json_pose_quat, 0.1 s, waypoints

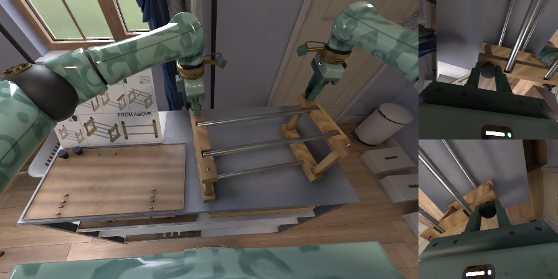R 575 -380 222, 0 0 -100, 98 -18 0, 30. L 522 17 223, -1 -1 -100, -99 -13 1, 30. Base. Camera 123 -4 594, 59 -3 -81, -5 -100 0
{"right": {"position": [0.575, -0.380, 0.222], "rotation": [0.001, 0.767, 0.641, 0.000], "gripper": 0.030}, "left": {"position": [0.522, 0.017, 0.223], "rotation": [0.009, 0.751, -0.660, 0.001], "gripper": 0.030}, "base": [0.000, 0.000, 0.000]}

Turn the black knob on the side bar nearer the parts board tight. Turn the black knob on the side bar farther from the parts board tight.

{"right": {"position": [0.575, -0.379, 0.223], "rotation": [0.004, 0.948, 0.319, 0.002], "gripper": 0.018}, "left": {"position": [0.522, 0.017, 0.222], "rotation": [0.003, 0.460, -0.888, 0.005], "gripper": 0.019}}
